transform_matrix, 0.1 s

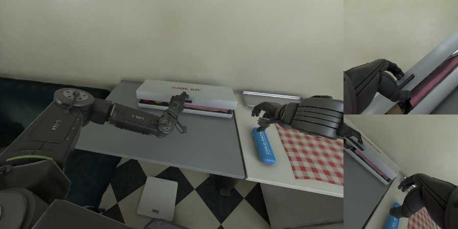R 498 -182 165, 18 2 -98, 98 10 19, 50, tips 12 8 105, 20 70 106, 5 71 105, -8 33 55, -18 33 50. L 620 98 88, 82 -14 -55, -54 10 -83, 36, tips 12 -14 104, 19 -64 105, 6 -61 104, -9 -34 55, -18 -33 50. Base. Head 16 46. Camera 121 20 512, 67 19 -72, 28 -96 0
right matrix: -0.105 0.977 0.185 0.498 0.994 0.104 0.017 -0.182 -0.003 0.185 -0.983 0.165; gripper: 0.050; thumb: 0.012 0.008 0.105; index: 0.020 0.070 0.106; middle: 0.005 0.071 0.105; ring: -0.008 0.033 0.055; little: -0.018 0.033 0.050
left matrix: -0.169 -0.544 0.822 0.620 -0.986 0.098 -0.138 0.098 -0.005 -0.833 -0.553 0.088; gripper: 0.036; thumb: 0.012 -0.014 0.104; index: 0.019 -0.064 0.105; middle: 0.006 -0.061 0.104; ring: -0.009 -0.034 0.055; little: -0.018 -0.033 0.050
base: 0.000 0.000 0.000
head: 0.280 0.802

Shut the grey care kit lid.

right matrix: -0.106 0.978 0.179 0.501 0.994 0.104 0.016 -0.182 -0.003 0.180 -0.984 0.163; ring: -0.008 0.034 0.055; little: -0.018 0.032 0.050
left matrix: -0.160 -0.528 0.834 0.628 -0.987 0.081 -0.138 0.100 0.005 -0.845 -0.534 0.064; gripper: 0.045; index: 0.019 -0.068 0.105; middle: 0.005 -0.077 0.109
head: 0.277 0.801
